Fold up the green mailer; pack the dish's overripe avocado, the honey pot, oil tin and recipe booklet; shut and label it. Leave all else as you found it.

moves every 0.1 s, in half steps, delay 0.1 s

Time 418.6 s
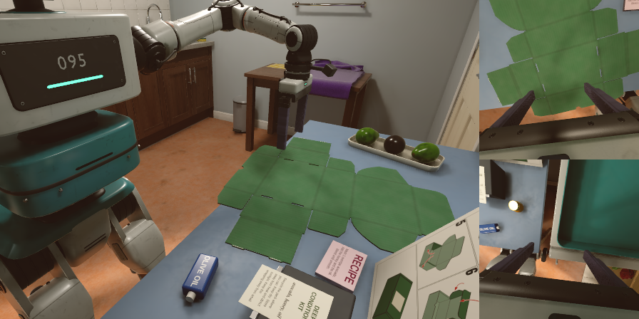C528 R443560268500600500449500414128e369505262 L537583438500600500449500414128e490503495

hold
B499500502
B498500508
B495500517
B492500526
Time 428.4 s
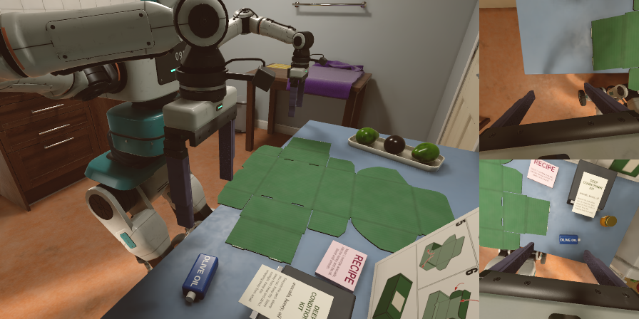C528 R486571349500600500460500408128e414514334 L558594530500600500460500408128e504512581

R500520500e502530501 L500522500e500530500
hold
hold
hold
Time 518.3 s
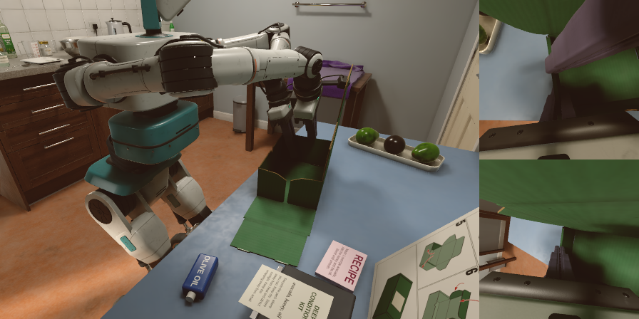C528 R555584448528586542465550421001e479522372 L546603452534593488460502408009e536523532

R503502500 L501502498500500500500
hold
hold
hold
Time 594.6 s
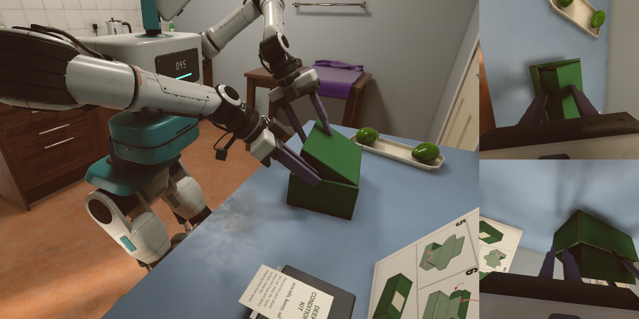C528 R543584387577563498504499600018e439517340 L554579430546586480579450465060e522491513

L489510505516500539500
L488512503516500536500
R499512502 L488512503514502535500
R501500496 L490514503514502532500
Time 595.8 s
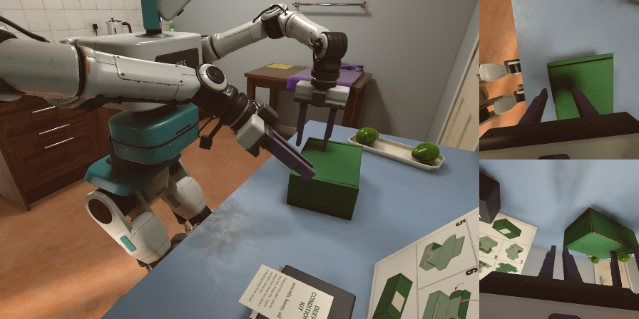C528 R536573376577564496505499600018e424513337 L551586432496600502591504460060e530508501

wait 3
R500502500
hold
R500502500
hold
R500502500
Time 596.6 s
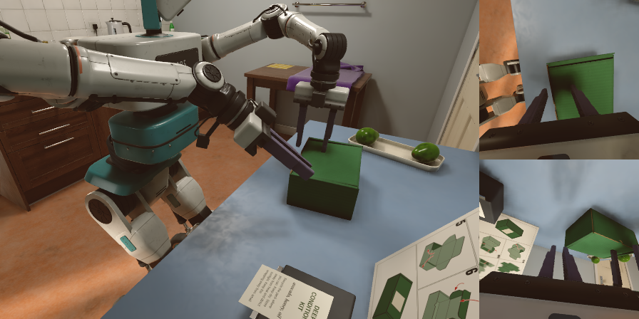C528 R535572375577564496506500600018e422514336 L551586432497600502591504460060e530508501

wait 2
R487502508490484497503 L498476499
R473502517479466495507e458530487 L501446498499498502484
R456500523473450490500e434552482 L515426496495480494500e483462507
R446504528467442488508e417556485 L531430495489462487466
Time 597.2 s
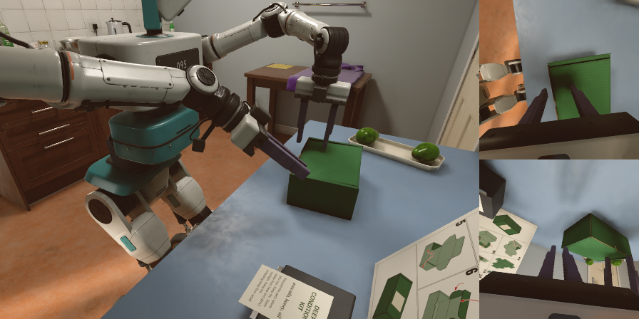C528 R532573377578563501493507600018e418517335 L551581432496600501592504460060e529506502

R440508526462440480500e406564494 L543454494486450485500
R442512522464444479500e410568502 L546480494483446486500
R462508515476464485500e439550503 L531494495488462489500
R487502505e477524501 L513496499
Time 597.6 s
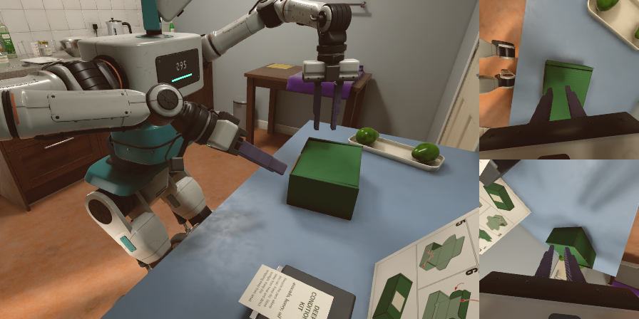C528 R519574382581555519457535583026e399531333 L559571431507599492600492494026e526500505

R499502502497496500500e497516498
Re500514497
hold
Re500512500 L498500499e501500498
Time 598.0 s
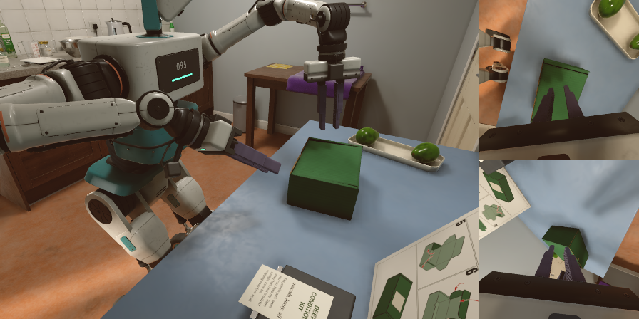C528 R518575383581554522452540578026e396535334 L561570431510599491599490500026e526499506

Le501500498
Re498516499 Le500500500
hold
Re497514500 Le500500500
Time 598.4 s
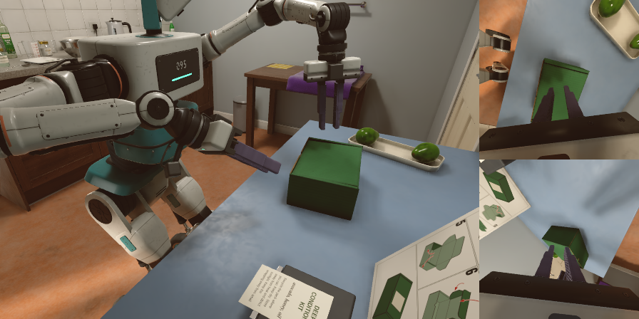C528 R518574383581554522452540578026e396538333 L561570430510599491599490500026e526499506

hold
Re497514500
Re500516503
hold
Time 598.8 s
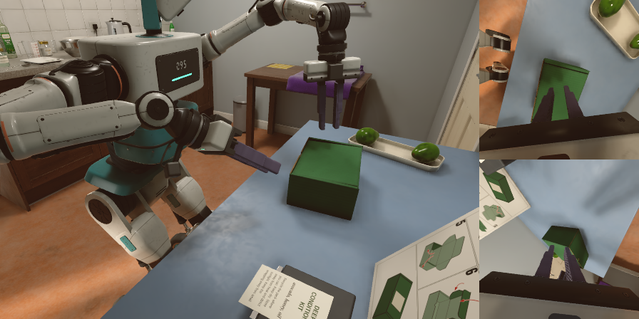C528 R518574383581554522452540578026e396540334 L561570430510599491599490500026e526499506

Re499518502 Le502502501
Re499522502
hold
Re502518501
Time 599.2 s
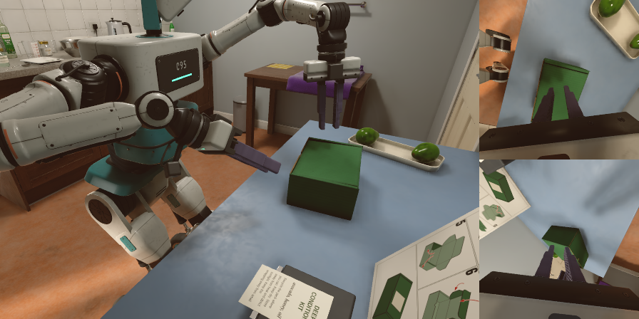C528 R517575383581554522452540578026e396544334 L560570430510599491599490500026e526499506

Re502522501
Re499526502
Re500528503
Re502534504
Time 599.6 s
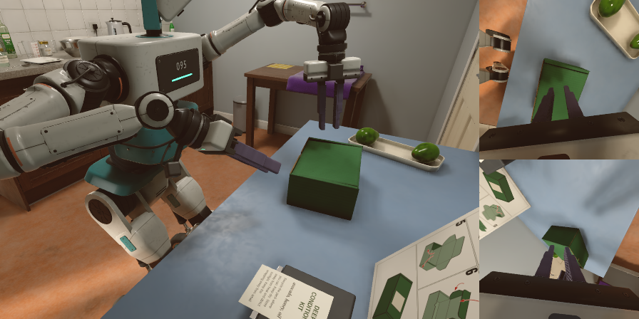C528 R518574383581554522452540578026e396548334 L561570430510599491599490500026e526499506

Re504538505
Re507544507
Re512550511
Re512556514
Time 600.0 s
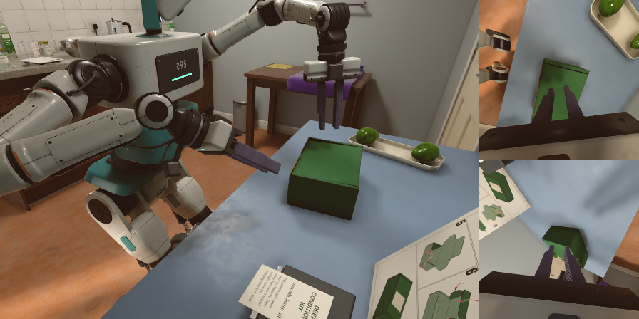C528 R518574383581554522452540578026e397556335 L561571431510599491599490500026e526499506

Re518566520
Re521574525
Re525574530
R494500498496496495500e508564533 L504498501497494500500
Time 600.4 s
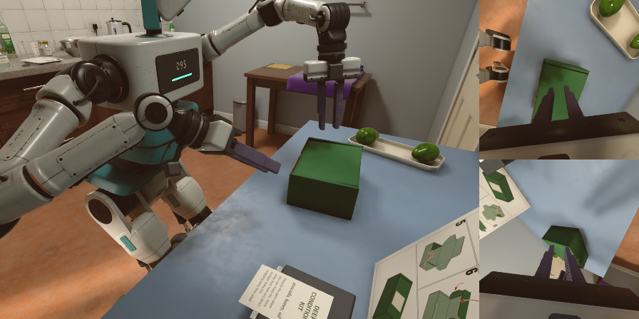C528 R518574383581554522452540578026e401570339 L561570430510599491599490500026e526499506

R477504494484486484500e457540533 L514494498490478497500
R461508492473476473500e413528539 L523488495482464494500
R458506480466476466500e398528553 L526482494475458494500
R460504456462486460500e399538575 L527480497471456499500
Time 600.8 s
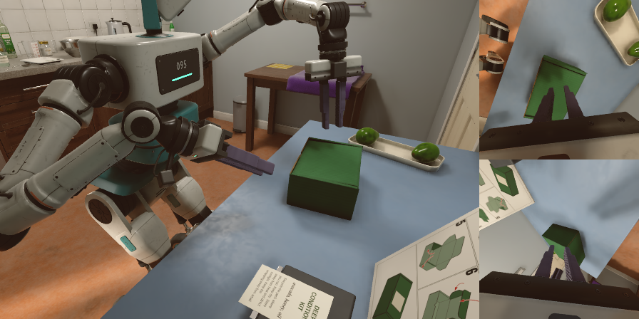C528 R513575382584547525450553568026e393580347 L563569430514598485598489516026e526498509

R462502433459496458500e405540592 L525478496467458501500
R459508406453508459500e415540604 L521476495469462502500
R456514382448520463500e431536610 L518476496473468503500
R452524375448530470500e448528603 L511486498483480503500
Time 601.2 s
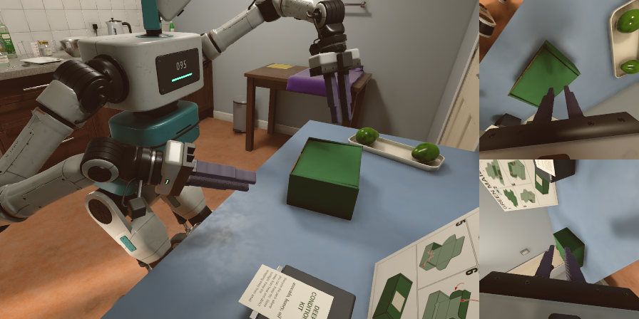C528 R504576368595527517468583545026e372589366 L569564429521593469588496547026e526496519

R451532373451534479500e467524590 L504494498
R452538375453536486500e487526577
R460542380458536490500e507530562
R491542410470528493500e526532529
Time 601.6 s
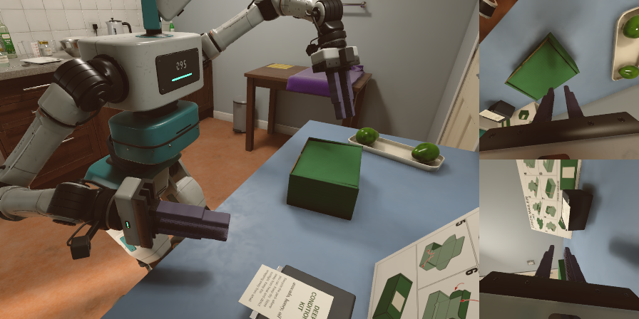C528 R494582340599510487492598515026e365595386 L570562429523590464584501555026e525495522

R525538444484516496500
R527524475493506500500
R512510494
hold
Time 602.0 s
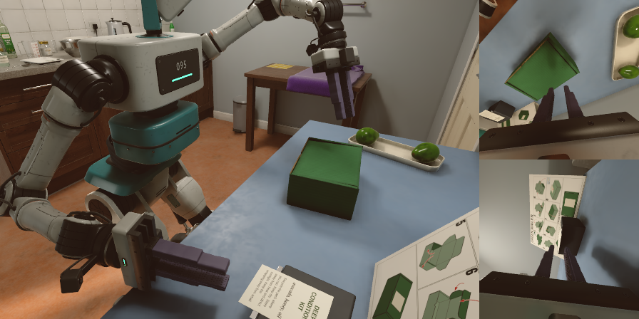C528 R495590326596503473497600501026e371600389 L570563428523591464584501555026e525496522

hold
hold
hold
R500498500
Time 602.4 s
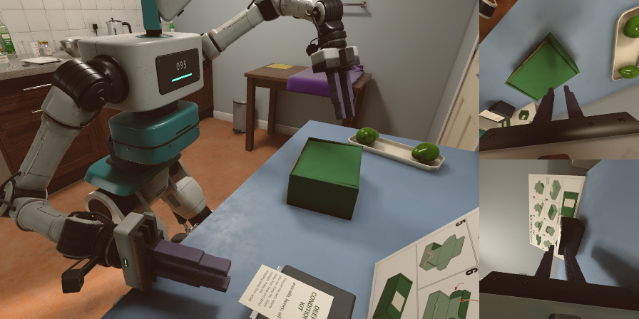C528 R495590326596504473496600501026e371600389 L570562429523591464584501555026e525496522

hold
hold
hold
R513500495
R529500491
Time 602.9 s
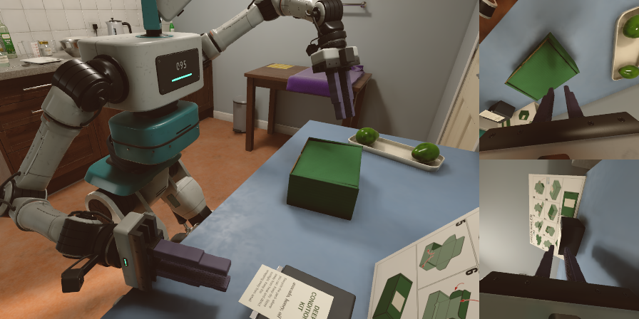C528 R495590326596504473496600501026e371600388 L570562429523591464584501555026e525496522

R542500486498500499500
R548500485
R540502489
R525502493
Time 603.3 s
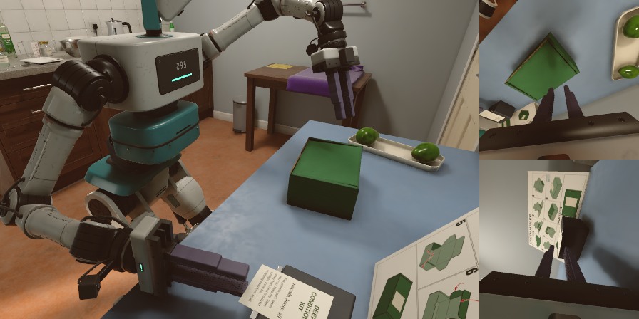C528 R504590324596503473497600500026e377602383 L570562429523591464584501555026e525496522

R512500497
hold
hold
R500502500500500500474
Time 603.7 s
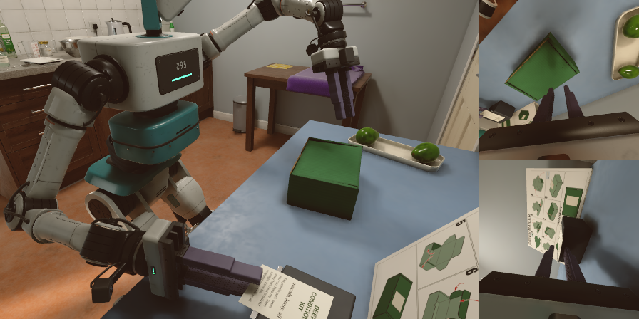C528 R507590323596503473497600501026e381603381 L570562429523591464584501555026e525496522

hold
R500500500
hold
hold
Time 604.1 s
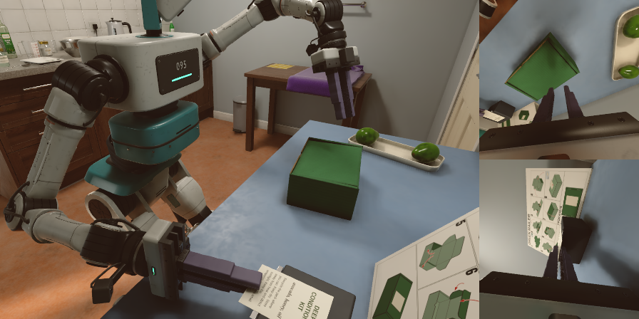C528 R507590323596503473497600501000e381603381 L570562429523591464584501555026e525496522

hold
hold
hold
R499492502500498500500
R499480502500496500500
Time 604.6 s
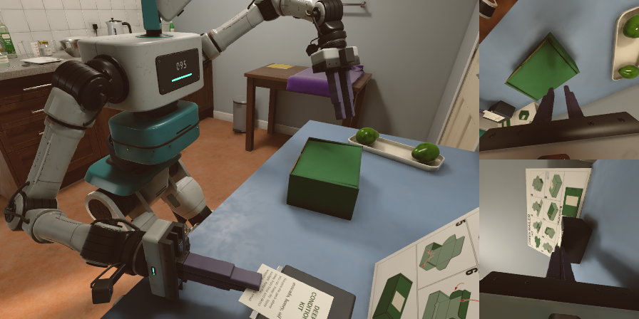C528 R507590323596503473497600501000e381603381 L570562429523591464584501555026e525496522

R500462503499492502500
R499444504499490502500
R500436503500488500500
R500440503500488500500
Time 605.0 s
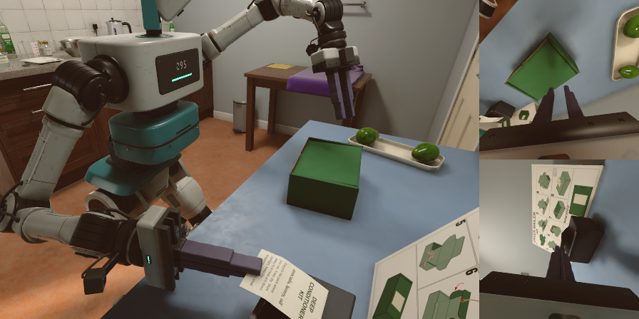C528 R507580323598504479496600501000e380601376 L570562429523591464584501555026e525496522

R500452503498490499500
R500466503
R502484501500498500500
R500494500
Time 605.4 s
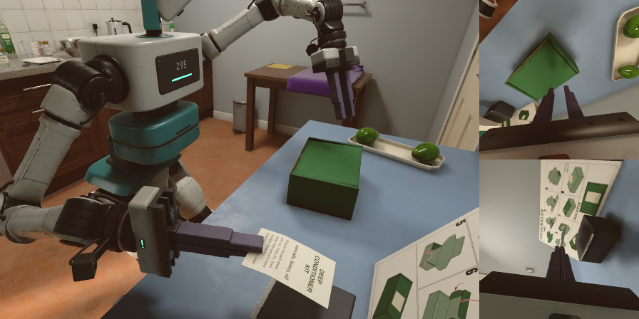C528 R507571324599503484497600500000e380597370 L570562429523591464584501555026e525496522

hold
hold
hold
Re478472482
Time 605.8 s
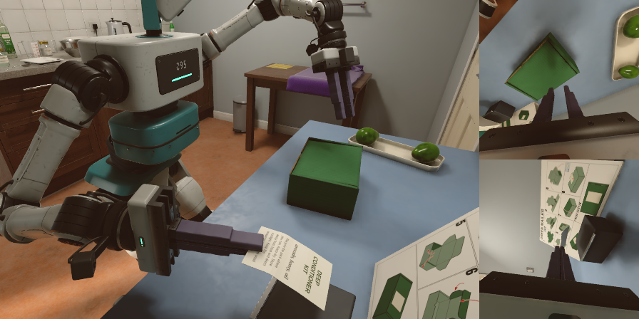C528 R507571324599503485497600500000e380596369 L570562429523591464584501555026e525496522

Re458440460
Re452420451
Re459416451
Re469416453
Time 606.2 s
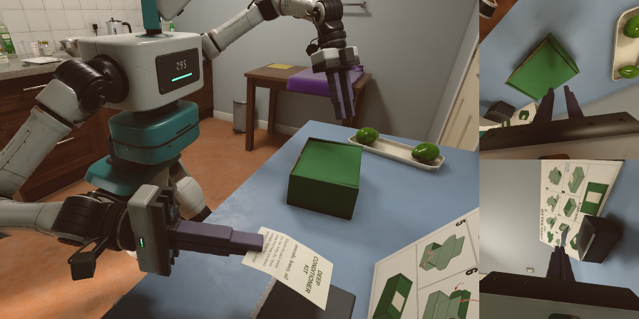C528 R507571324599503485497600500000e373586362 L570562428523591464584501555026e525496522

Re481424462
Re488442472
Re496462482
Re498476489
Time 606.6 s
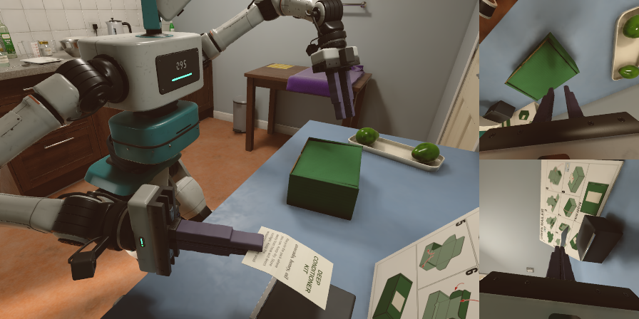C528 R507571324599503485497600500000e368570354 L570563429523591464584501555026e525496522

Re500484493
hold
Re500494497
hold
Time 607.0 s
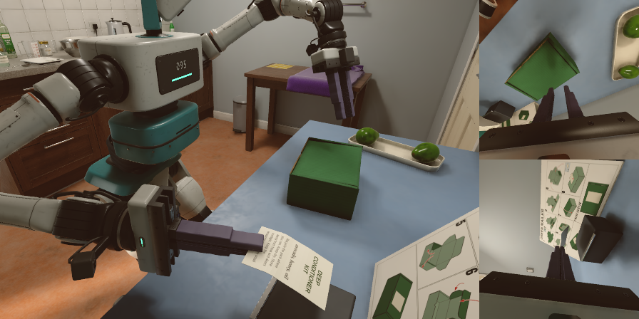C528 R507571324599503485497600500000e368566352 L570562429523591464584501555026e525496522

hold
hold
R513500529500492500500
R527500561502484501500
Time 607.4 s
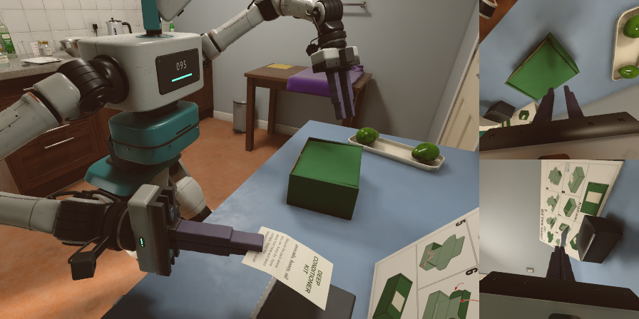C528 R508571324599503485497600500000e368566352 L570562429523591464584501555026e525496522

R539500587502478501500
R545502606500476503500
R547500613500476503500
R545500609502480501500
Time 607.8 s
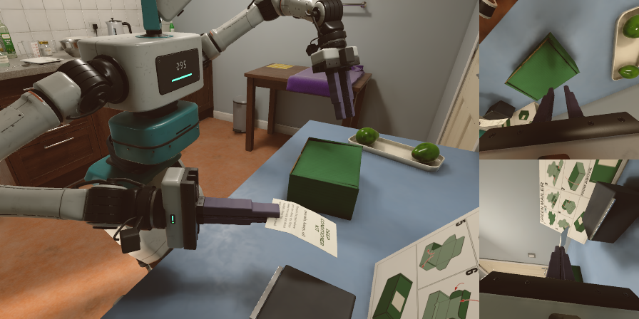C528 R516571345600505501495600500000e373563347 L570562429523591464584501555026e525496522

R535498582502488501500e552452461
R523500554e541462473
R518500540
R516502539
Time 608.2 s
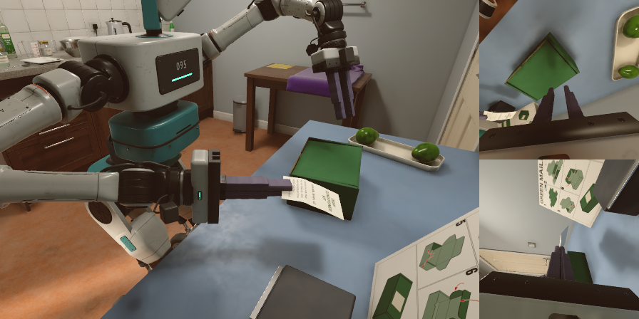C528 R523571360600505508495600501000e384552339 L570562429523591464584501555026e525496522

R520502541
R520502541500500503500
R518500540500502503500
R518500540499504502500
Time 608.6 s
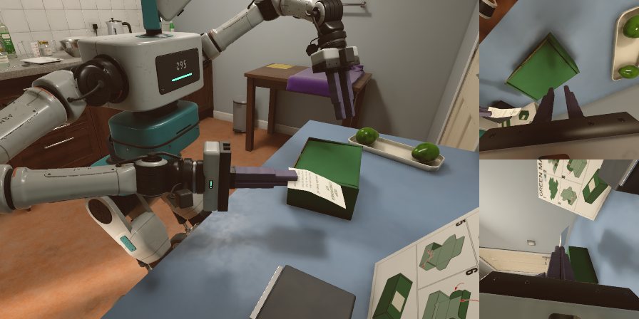C528 R527571369599506508494600501000e390555337 L570562429523591464584501555026e525496522

R518500540500504500500
R518500537502506501500e555486485
R518502543502506501500e565484485
R524500549499506502500e580486488
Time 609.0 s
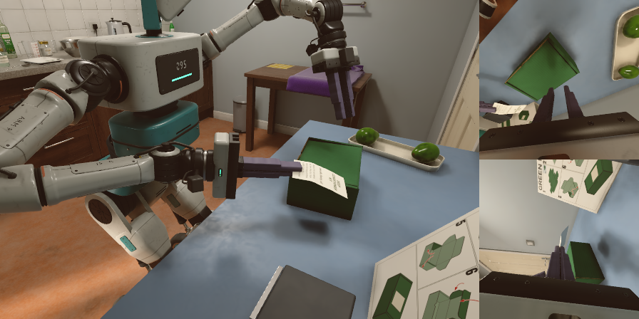C528 R531571377600507504493600502000e400557335 L570562429523591464584501555026e525496522

R526502556500506503500e595486494
R527502559500508503500e603490500
R534502573500510503500e632496516
R542502589500514503500e662502538
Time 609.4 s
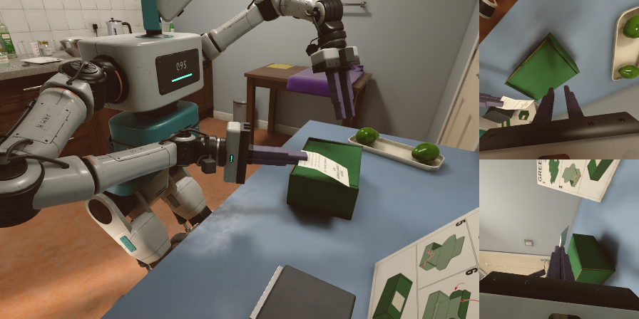C528 R537571390600508498492600502000e419554334 L570562429523591464584501555026e525496522

R548502598500516503500e675502564
R546504600500516503500e669492584
R534512579500512503500e626484578
R521522550502508501500e577488558
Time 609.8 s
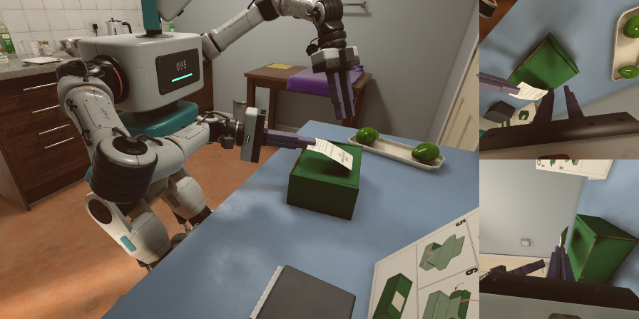C528 R547572411599509487491600503000e455554346 L570563429523591464584501555026e525496522

R508518523e535496530
Re510498510
L500500500
R500500500
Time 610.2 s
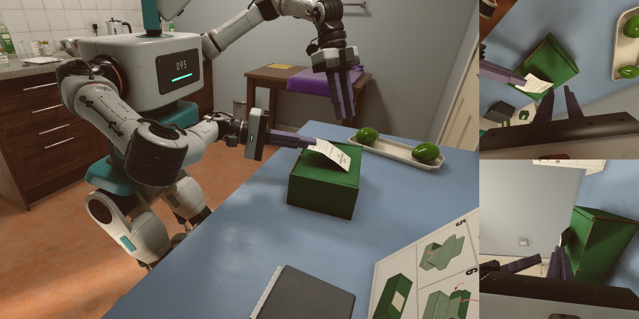C528 R549575415598510485491599504000e466552354 L570562428523591464584501555026e525496522

hold
R501514498e503494500 L499508484
R502528497e508488503 L498520464
R502532497e509488504 L496532443
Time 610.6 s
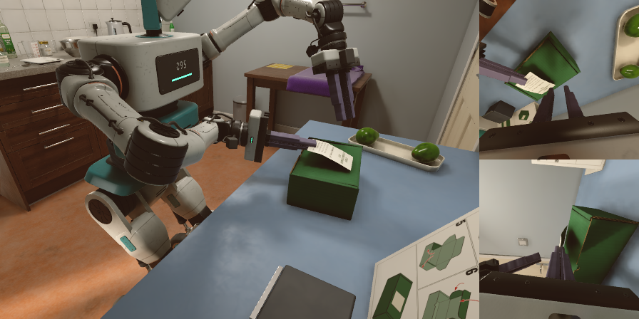C528 R549577415598510485491599504000e466551354 L570564426523591464584501555026e526496521

R501528498e508492503 L496538430
R500516500 L495542425
R500506500 L495542425
L496554440
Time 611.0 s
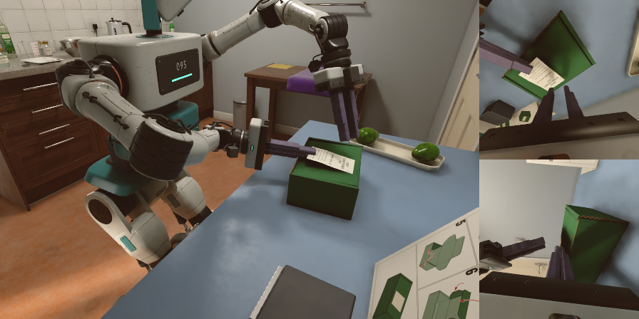C528 R549582415598510485491599504000e467550356 L569572411522591464584501555026e527500507

L496568460
R500500500 L500560480
R500500500500498500500 L502538494
L500518500
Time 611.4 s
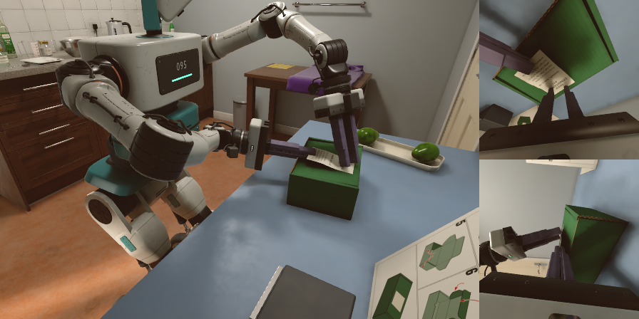C528 R549582415598510485491599504000e467550356 L569584404523591464584501555026e528507497

L499512502500502500500
R499498502500500500500
hold
hold
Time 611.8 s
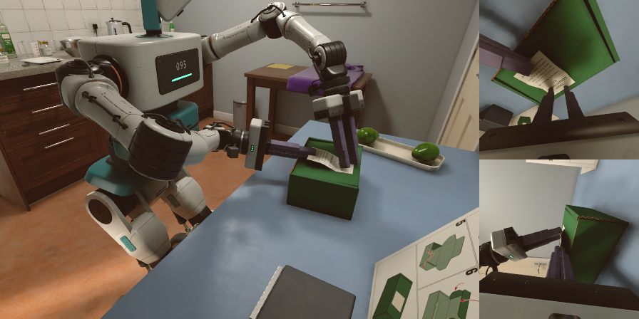C528 R549582415598510485490599504000e467550355 L569585404523590464584500554026e528508497

hold
R500494500500500500515
hold
R497496500
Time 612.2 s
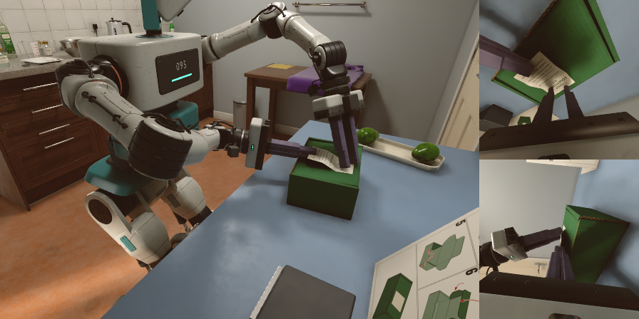C528 R549582414598510485490599504000e467550355 L569585404523590464584500554026e528508497

hold
hold
hold
hold
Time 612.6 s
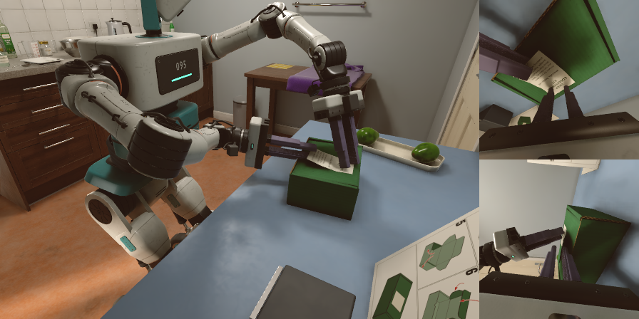C528 R549581415598510485491599504015e467549355 L569585404523590464584500554026e528508497

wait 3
R503502500
hold
hold
R477496501
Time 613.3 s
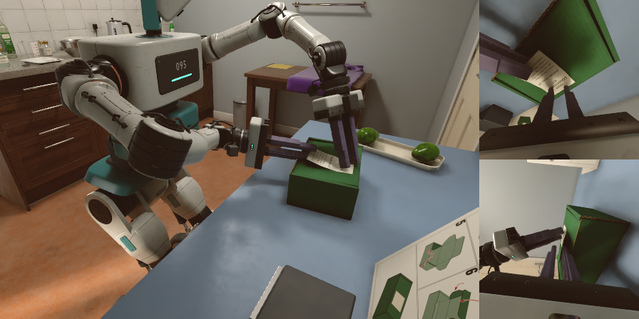C528 R549581415598510485491599504015e467550355 L569585404523590464584500554026e528508497

R455486497500500500503
R458472470
R474462437500500500507 L499510502
R487458415 L488498506
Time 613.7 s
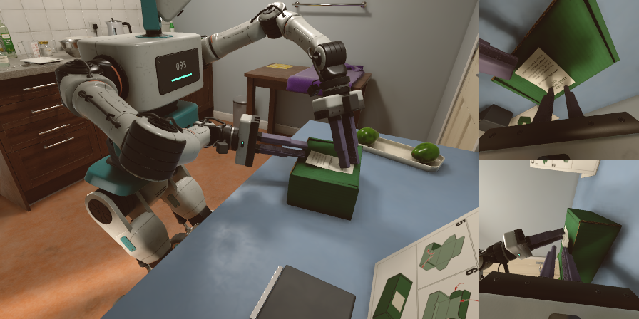C528 R542578412598510485490599504015e464548352 L569585404523590463584500554026e528508497

R497458409500500500504 L475488511
R499458408 L460488518
R499458408500500500503 L455498522
R501458410 L467514515
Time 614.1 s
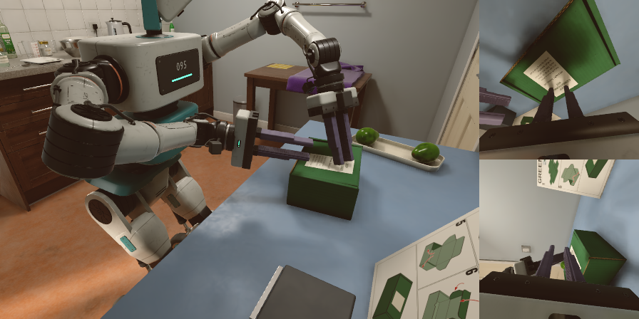C528 R540569393598510486490599504025e444538338 L564583406523590464584501554026e527504500

R501460412 L485522507
R501468430 L496516502
R501478451 L496510502
R500490476 L488498506e493486503
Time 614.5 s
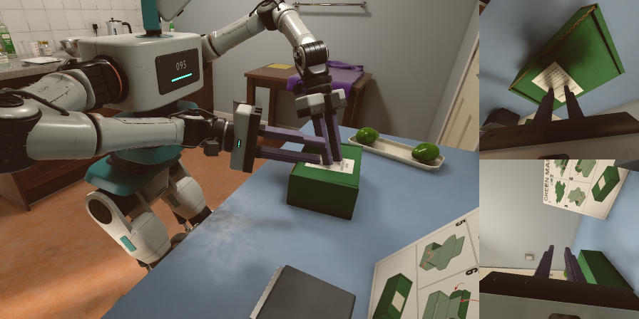C528 R540560375598510486490599504028e424533333 L559585408523590463584500554026e527502502

R501498491500500500503 L475488511e489476509
L461486516
R500500500 L456498520
L468514514
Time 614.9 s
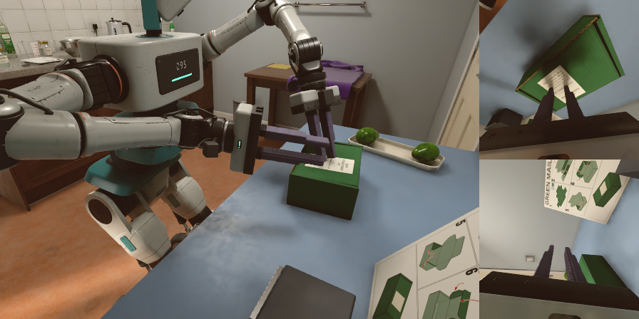C528 R540559372598510486490599504028e421533332 L554583410523590464584501554026e525498504

L485524507
hold
L497506500502500501503
L497482505
